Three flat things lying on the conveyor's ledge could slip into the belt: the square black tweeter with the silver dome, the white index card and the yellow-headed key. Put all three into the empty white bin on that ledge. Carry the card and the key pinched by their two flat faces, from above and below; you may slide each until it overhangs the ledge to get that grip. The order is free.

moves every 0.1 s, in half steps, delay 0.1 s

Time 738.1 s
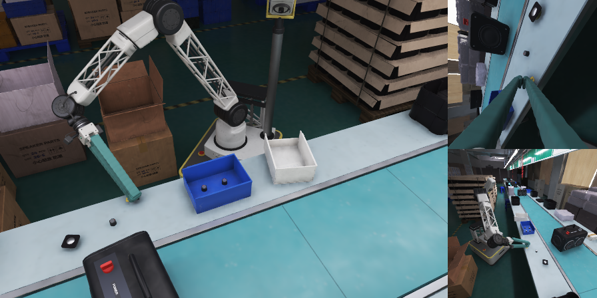C542 R417739444560558444458582539000e443617574

R496512500502520499500
R495512503501528497500
R493512503501534497500
R494512505502536499500
R492512506504534498500
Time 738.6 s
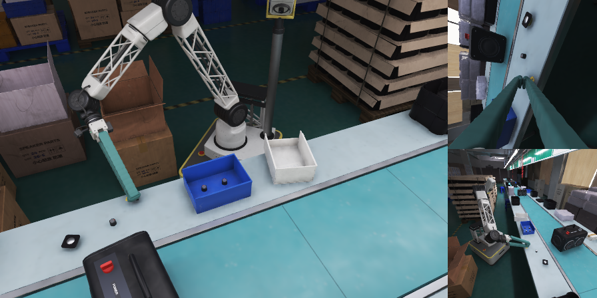C542 R416739444547556432467583546000e452610582

R493512508504534498500
R491512509504536498500
R493512508504536498500
R491512509504536498500
R491512509504536498500
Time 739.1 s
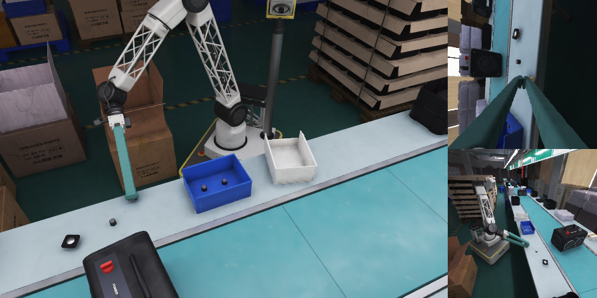C542 R414739445522556420484583554000e470602594

R491512509504534498500
R491512509501534497500
R489510510501536497500
R489510510501534497500
R489510510501532497500
